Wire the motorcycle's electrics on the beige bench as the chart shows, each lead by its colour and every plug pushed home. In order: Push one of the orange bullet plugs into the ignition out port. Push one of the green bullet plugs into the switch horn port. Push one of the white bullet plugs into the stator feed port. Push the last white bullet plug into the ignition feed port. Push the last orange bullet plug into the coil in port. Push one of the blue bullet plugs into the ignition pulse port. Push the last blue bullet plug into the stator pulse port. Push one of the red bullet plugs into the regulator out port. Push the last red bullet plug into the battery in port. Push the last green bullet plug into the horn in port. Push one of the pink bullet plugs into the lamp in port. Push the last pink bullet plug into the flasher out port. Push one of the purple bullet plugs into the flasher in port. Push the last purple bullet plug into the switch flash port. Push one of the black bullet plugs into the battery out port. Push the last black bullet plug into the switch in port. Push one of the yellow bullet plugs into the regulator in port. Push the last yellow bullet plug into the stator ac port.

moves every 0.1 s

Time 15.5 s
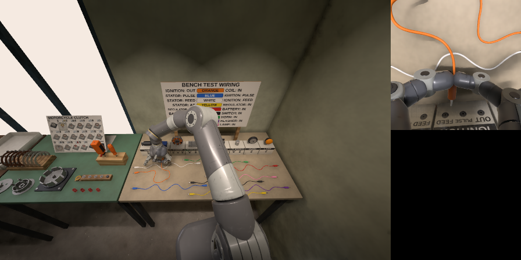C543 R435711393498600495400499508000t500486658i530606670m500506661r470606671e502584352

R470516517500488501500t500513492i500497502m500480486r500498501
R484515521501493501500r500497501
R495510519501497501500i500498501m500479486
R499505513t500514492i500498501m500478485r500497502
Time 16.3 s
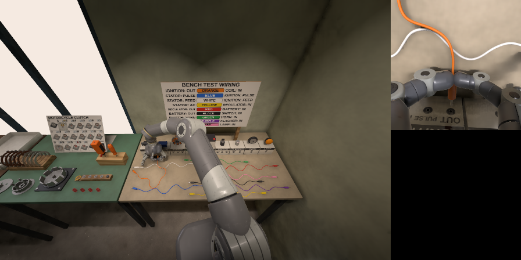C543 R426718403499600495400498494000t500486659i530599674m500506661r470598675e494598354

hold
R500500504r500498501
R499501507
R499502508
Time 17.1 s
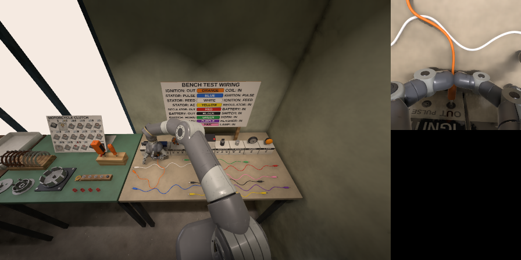C543 R425719407499600495400498494000t500486659i530595676m500506661r470595676e492602355

R500494507507496504500t500510494m500485490
R501491509507496505500t500511493m500482488
R501492511506497504500t500513492m500480486
R501495511504498502500t500515490m500477484
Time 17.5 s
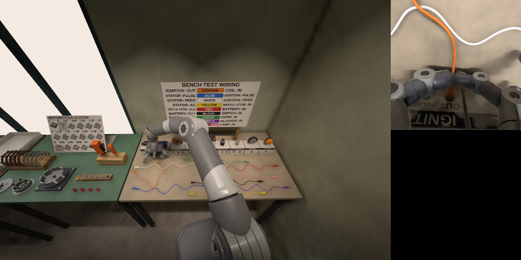C543 R425718409493600503401494488000t500485659i530595676m500506661r470595676e496597355

R502495513t500517489m500475482
R502496514t500518487m500473479
R502497512t500519487
hold
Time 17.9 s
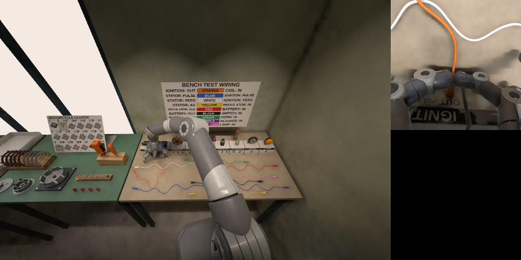C543 R425717410493600503401493488000t500485660i530595676m500506661r470595676e496597356

R502496512
hold
hold
R501496506t500515489i500503499m500477482r500503499
R500496502t500500496i500514492m500497494r500514492
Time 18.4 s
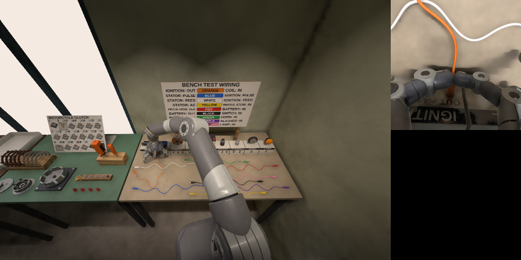C543 R425717410493600504401493488000t500486660i530595676m500506661r470595676e496597355

R500497500t500483501i500517491m500522501r500517491
R500497500t500479503i500525483m500526503r500526482
R500497499t500477504i500517488m500532505r500518487
Rt500484502i500512490m500518502r500512490
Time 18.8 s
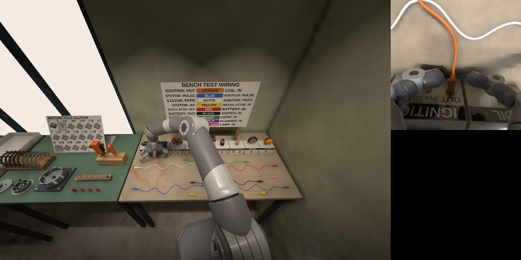C543 R425716409493600505401493488037t500469662i530619662m500529664r470620661e496595354

R500499499t500492500
R500497498m500502500
R500491495500499500500
R503484492500498500500e509486498
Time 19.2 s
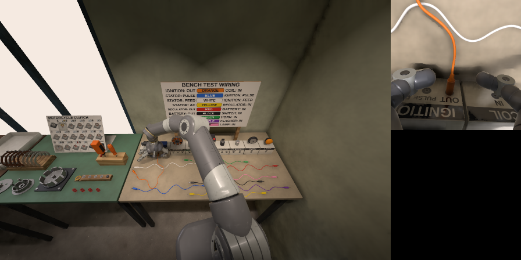C543 R425715408493600505401493487054t500461662i530624657m500538664r470624657e497593354

R518478489499497500500
R536477489499495499500
R551485495498493499500
R560497501497492498500
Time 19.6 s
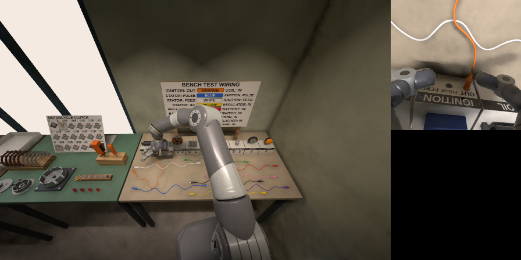C543 R436706404493600504402494481054t500461662i530624657m500538664r470624657e509581353

R563503505498491498500
R563504504498491498500
R561507503498492498500e538498502
R556512503498493498500e534503503
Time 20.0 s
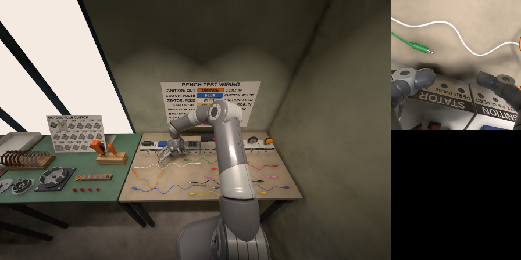C543 R467708406495600501406495466054t500461662i530624657m500538664r470624657e527577353

R542520502498495498500
R528525500
R515521499500499499500
R508513500
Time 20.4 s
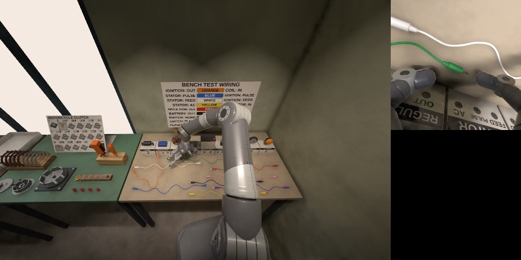C543 R481717406496600499408496461054t500461662i530624657m500538664r470624657e534581355

R503506499
hold
R500500500
hold
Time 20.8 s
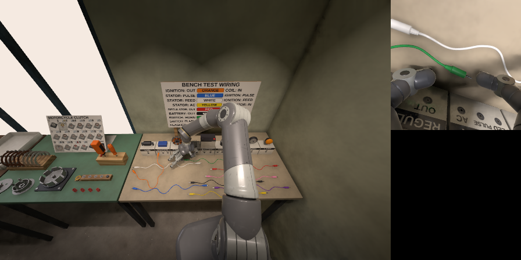C543 R482719406497600499408497461054t500461662i530624657m500538664r470624657e534582355

R500501500t500504497m500495496
R502506501t500506496
R504512502m500495497
R505514502m500496499
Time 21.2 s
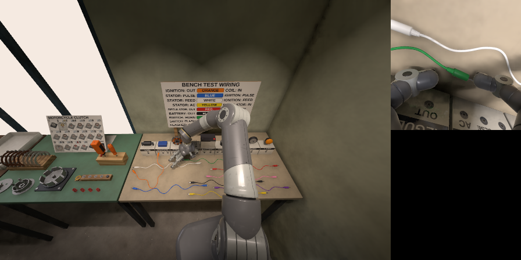C543 R483721406497600499408497461045t500465659i530624657m500533660r470624657e534584356

R503512502500499500500t500501499m500495499
R501508501m500495500
R501504501500500500500t500502501m500495500
R501502500t500506501m500495500
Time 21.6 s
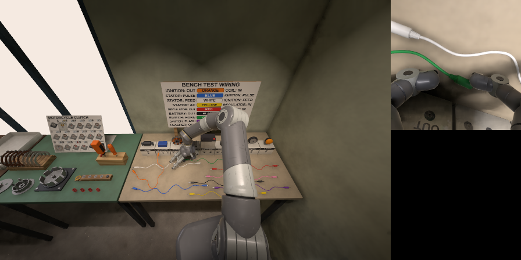C543 R484725407497600499408497461038t500466657i530624657m500528660r470624657e534587357

Rm500495500
Rt500505500m500495500
Rt500504500m500495500
Rm500495500
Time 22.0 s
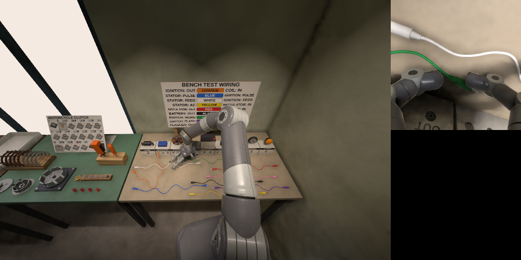C543 R484725407497600499408497461027t500472658i530624657m500522660r470624657e534587357

Rt500503500m500495500
Rt500504500m500495500
Rt500504500m500495500
Rt500504500m500495500
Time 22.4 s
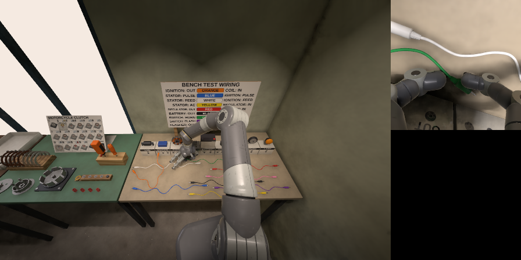C543 R484725407497600499408497461018t500475658i530624657m500516660r470624657e534587357

Rt500504500m500495500
Rt500505500m500495500
Rt500505500m500495500
Rt500505500m500495500
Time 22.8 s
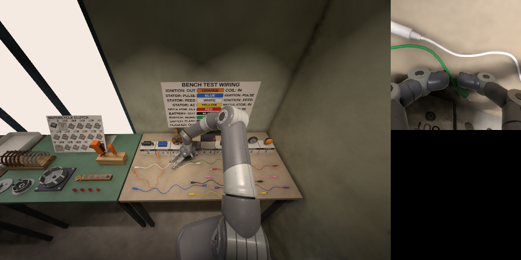C543 R484725407497600499408497461008t500480658i530624657m500511660r470624657e534587357

Rt500505500m500495500
Rt500505500m500495500
Rt500505500m500499500
Rt500505500
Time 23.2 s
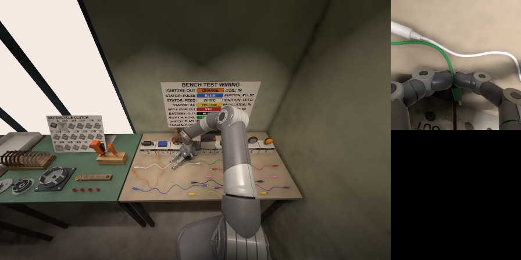C543 R484725407497600499408497461000t500484658i530624657m500507661r470624657e534587357

Rt500505499
Rt500501499m500498499
Rt500503497i500498502m500493496r500498502
Rt500503498i500495504r500496504
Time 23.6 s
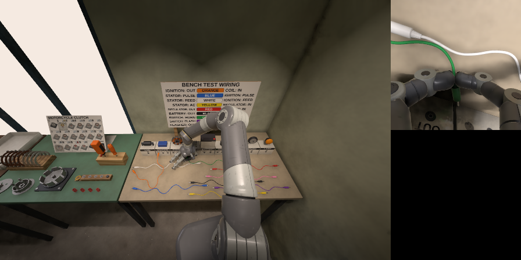C543 R484725407497600499408497461000t500486658i530624657m500508661r470624657e534587357

R500500500t500503498i500494505r500495504
R500498500i500494505r500494505
R500495500i500495504r500494504
R500490500i500495504r500495504
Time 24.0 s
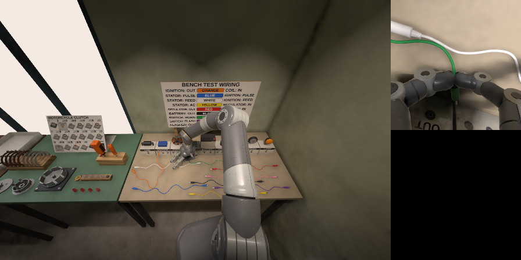C543 R484725407497600499408497461000t500486658i530618662m500507660r470619662e535586357

R501484499i500496503r500496503
R509477495500501500500i500497502r500497502
R519472489500502500500r500498502
R531471484499503500500
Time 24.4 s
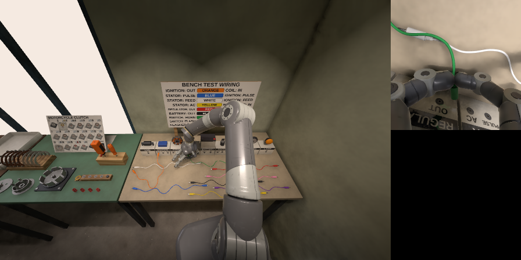C543 R487717405497600499408497462000t500486658i530614666m500507660r470614665e539577352

R541474482499504500500
R549482482499506499500i500501500r500500499e532477479
R553488483498507499500i500502499r500502498e532482480
R553493485498507500500e529486481
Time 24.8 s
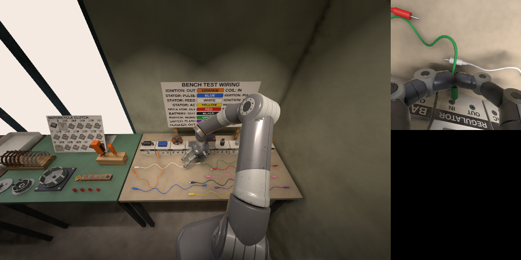C543 R508706396497600498405497470000t500486658i530615665m500507660r470613666e552566343

R554496487498507499500i500501499e527489482
R554501490498507499500
R555505494498508499500
R555511498498508499500i500499500r500499501
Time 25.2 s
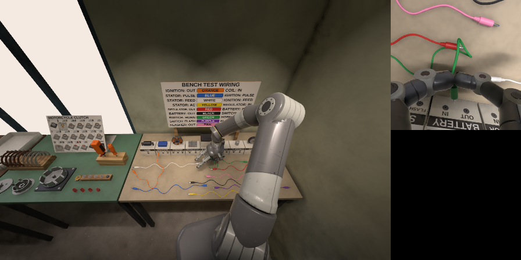C543 R530706392498600497402497480000t500486658i530615665m500507660r470615664e564563336

R554514502499507499500i500498501
R552517507499507499500r500498502
R546517512499506499500i500499501
R530516520500504499500
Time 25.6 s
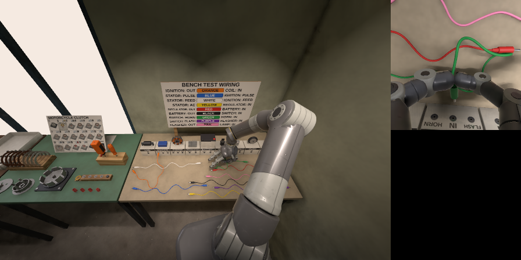C543 R556713394498600495400498492000t500486658i530614665m500507660r470614666e574570335

R514514525500502499500
R504510521500501499500r500501499
R500506514i500501500
R500502506
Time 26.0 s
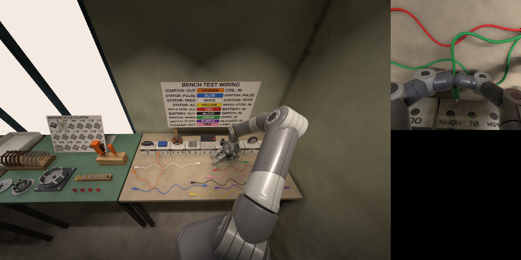C543 R560718403498600494400498494000t500486658i530614666m500507660r470614666e574578340

R500500502i500499500r500499500
Ri500501499
Ri500501499r500499501
Ri500499500
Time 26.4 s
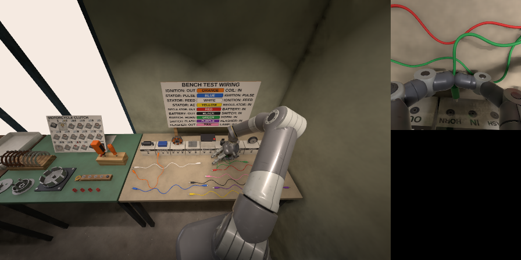C543 R560718404499600495400498494000t500486658i530614666m500507660r470613666e574578340

hold
R500499500501501500500
R502498499505502500500
R504497497509503500500
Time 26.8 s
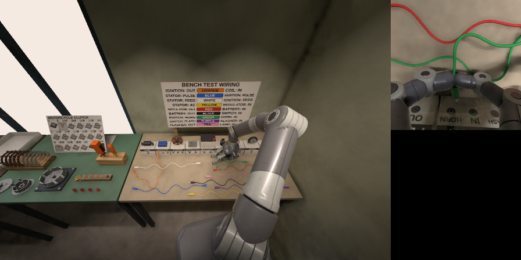C543 R560718404499600498400499495000t500486658i530612666m500507660r470613666e574576339

R504497497510503501500
R502497498509503501500e505489489
hold
hold
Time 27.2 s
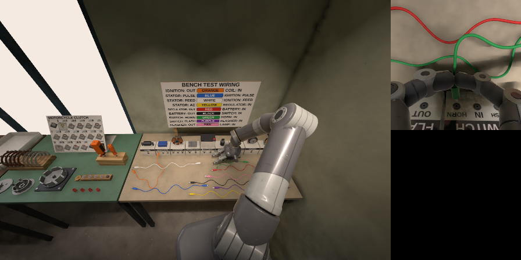C543 R561717403498599510400498499000t500486658i530612666m500507660r470613666e576571335

hold
hold
R501500503
R501501507
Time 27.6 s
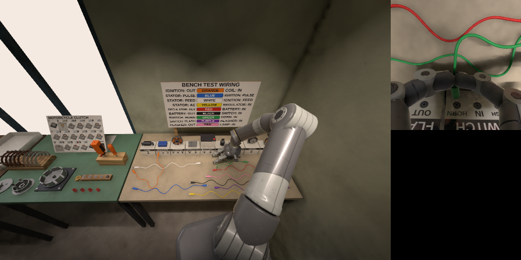C543 R561717404498599510400498499000t500486658i530612666m500507660r470613666e576572335

R500502508
R499502507501500500500
R499501506
R499501506500499500500
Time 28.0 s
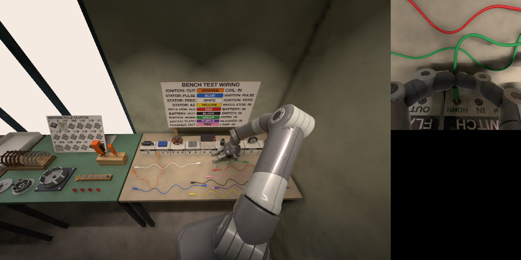C543 R561718407498599510400498499000t500486658i530612666m500507660r470613666e576574337

R498501507500496500500
R496500509501493500500
R496498511501492500500i500501500r500500499
R495497512500493500500t500504498m500493496
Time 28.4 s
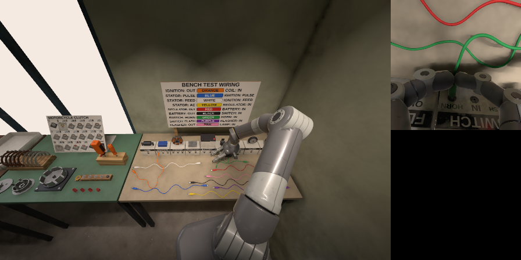C543 R560718410497599510401498490000t500485659i530613666m500507661r470612667e577576338

R497499512500496500500m500492496
R498499512501498500500m500491495r500501500
R498498514t500506496r500500501
R498498515i500499501m500490494
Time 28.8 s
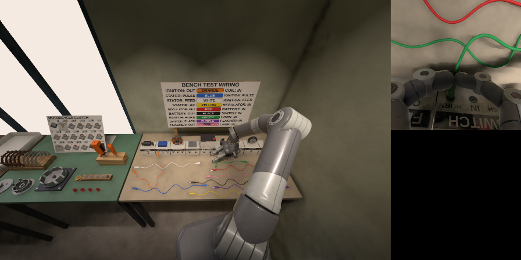C543 R559718411497600509401498488000t500485659i530613666m500507660r470614666e577578340

R498497515t500507496m500489494r500498501
Ri500498501r500499500
Rt500508495m500488493r500499500
Ri500498501m500487492r500498501
hold
Rt500509495i500498501m500486492r500497502
